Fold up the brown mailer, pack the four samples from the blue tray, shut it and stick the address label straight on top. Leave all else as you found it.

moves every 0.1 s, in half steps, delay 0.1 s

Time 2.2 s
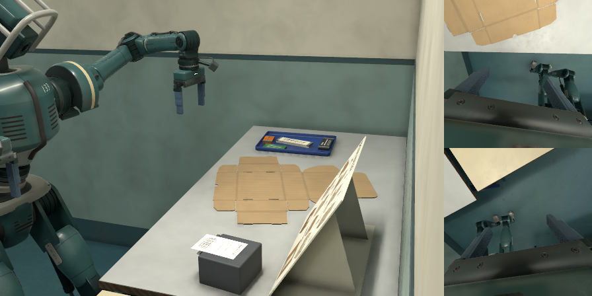C519 R389607474500600500447500415110e315564468 L477608651499600500447500415110e425564703

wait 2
L497506496498496500500
L494516491496492503500e505518503
L489526484493488505500e509538506
L485534474491484508500e515550505
L481540463490480510500e522558500
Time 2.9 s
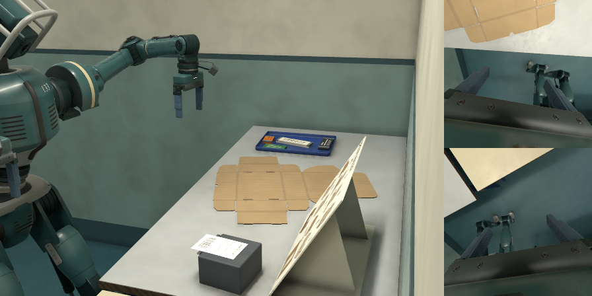C519 R389607474500600500447500415110e315565468 L476612648497600497453496412110e426568704

L476546448488480512500e528568497
L471548434489480514500e538572486
L466544419491480514500e546576475
L459538406492482514500e554576463
L452530391494484513500e563572445
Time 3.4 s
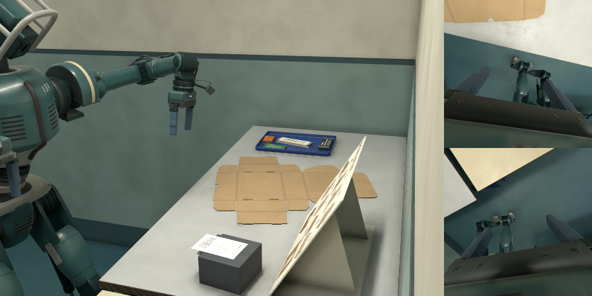C519 R389607474500600500447500415110e315564468 L468624632487598487471483406110e434585702

L447520386498486511500e567558434
L441510385501490506500e570544419
L436500390504492499500e570530407
L431492397507494495500e567514403
L431490407508494490500e561496396
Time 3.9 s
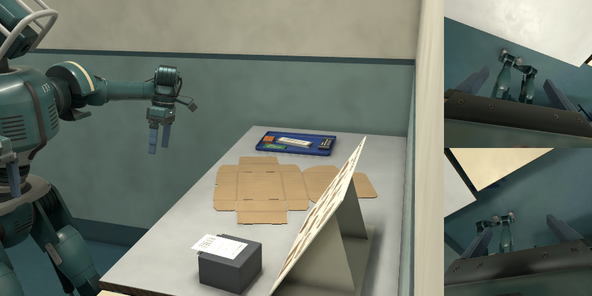C519 R389607474500600500447500415110e315564468 L453627603484598486481483403110e452600683

L432488422509496486500e553482398
L437486437509496482500e544472400
L441486450508496478500e534462402
L452490462506496478500e525460418
L460492471504496479500e516458428
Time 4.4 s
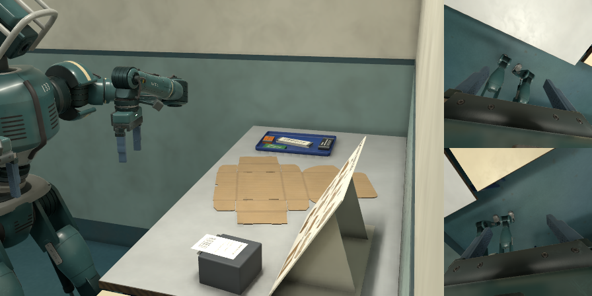C519 R389607474500600500447500415110e315564468 L436623586501600495483495402110e465595656

L468494480504496479500e512462438
L475494487503496483500e507468450
L484498493502498487500e501476465
L491498496500498492500e500482478
hold
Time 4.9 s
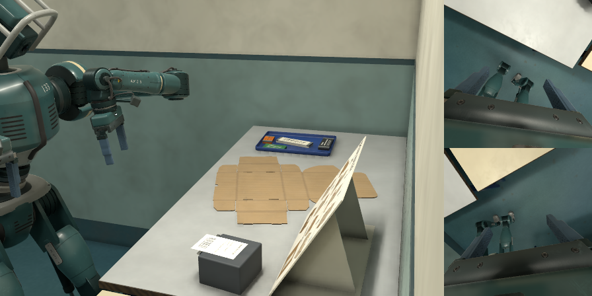C519 R389607474500600500447500415110e315564468 L429622582517599497485500401110e467585640

hold
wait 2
R503502504502502500500
R507504513506504497500
R513508524513506493500
R519512533519510492500
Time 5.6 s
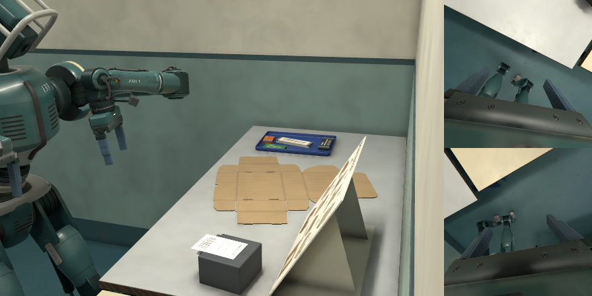C519 R390607475501600502446502416110e315565468 L429622582517598497486500401110e467584639

R524514542525514491500
R529514555531518490500
R533510567537524489500
R539506574545530489500
R542498577551534490500
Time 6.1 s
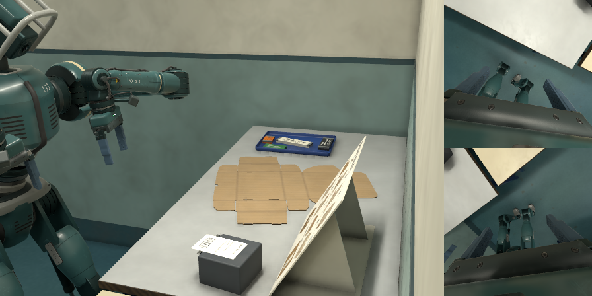C519 R397610488512596524436526428110e316567467 L429622582517598497486500401110e467584639

R547490583558540493500
R549480584565546498500
R554468579572552504500
R558458570579558509500
R562450555587562516500
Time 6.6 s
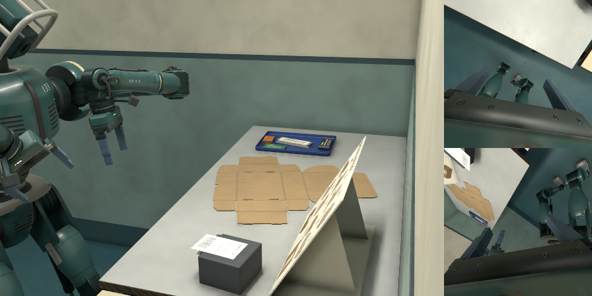C519 R410607508532572562419554479110e317572466 L429622582517598497486500401110e467584639

R564446536590564523500
R568446513598568532500
R571452490604570541500
R570466464607572546500
R568488440612572554500
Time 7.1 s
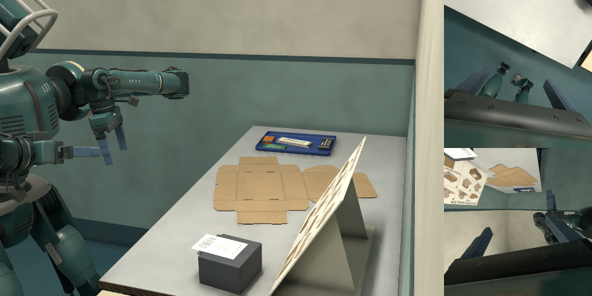C519 R427594515564524573423515562110e316579465 L429622582517598497486500401110e467584639

R562516419615574559500
R549548407616574561500
R533578400619576567500
R515598401619574567500
R502602406619576565500e496522501
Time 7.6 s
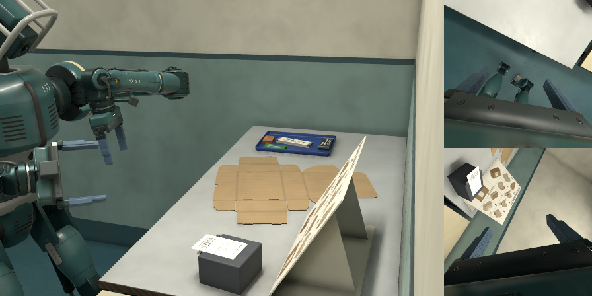C519 R441601495594509531490417555110e315586465 L429622582517598497486500401110e467584639

R494592416618576561500e502512500
R491566431614576551500
R488546451610574544500
R490526467605570537500
R487514484598566534500
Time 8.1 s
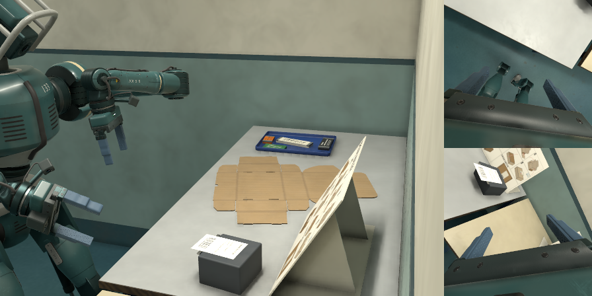C519 R439621476589545495535424445110e316590465 L429622582517598497486500401110e467585639

R482506501592564535500
R477502519586560534500e524500497
R471500528583556537500e522504498
R460500534573548541500e518504499
R452494534557540542500e516500499
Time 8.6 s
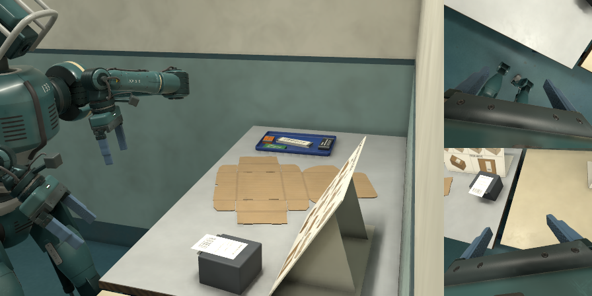C519 R434623477568573500500501400110e322590464 L429622582517598497486500401110e467585639

R444494527537528542500
R439496512517514537500
R436500496500500533500
R436502484487492529500
R439502477481486526500
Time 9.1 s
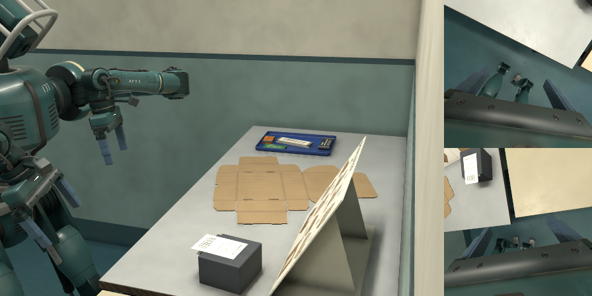C519 R419622482541590512473525407110e323588464 L429622582517598497486500401110e467585639

R444502474480484522500
R450502475481486520500e492500500
R459500477485488517500e494502499
R468498482489490514500e494498499
R477498486492492510500e496496499 L500500500
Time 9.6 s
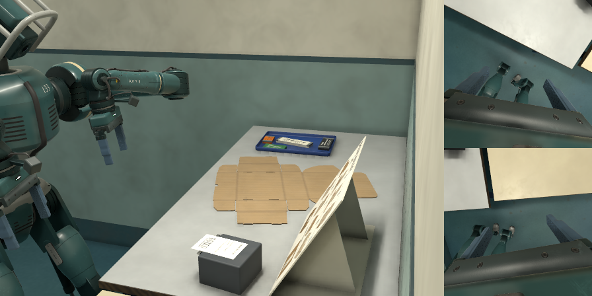C519 R405623477522598501482505402110e320587464 L429622582517598497486500401110e467585639

R486498491495496505500e498498500
R493500495496498503500e500500500
Re502500500
hold
hold
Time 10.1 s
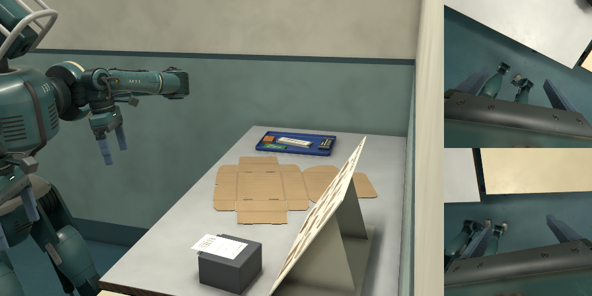C519 R402622475517598497485500401110e320586464 L429622582517598497486500401110e467585639

hold
B500502500
B500504500
B501507501
B501509501
B501512501
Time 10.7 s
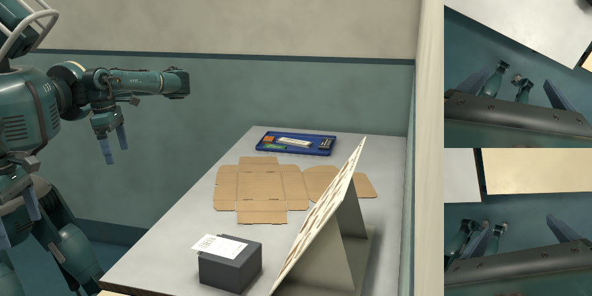C519 R403622476517598497486500401110e321586465 L430622583517598497486500401110e468585641

B501514501
B502517501
B502520502
B502522502
B502524502
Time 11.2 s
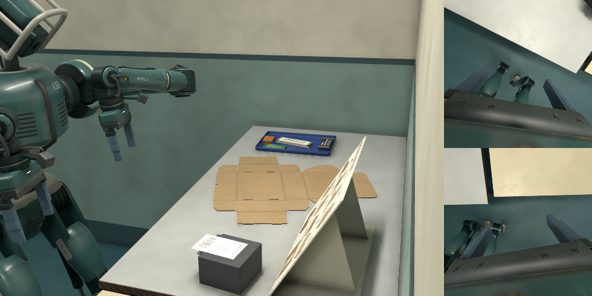C519 R408622482517598497486500401110e326586471 L435622589517598498486500401110e472585647

B502526502
B503528502
B503530502
B503531502
B503533503
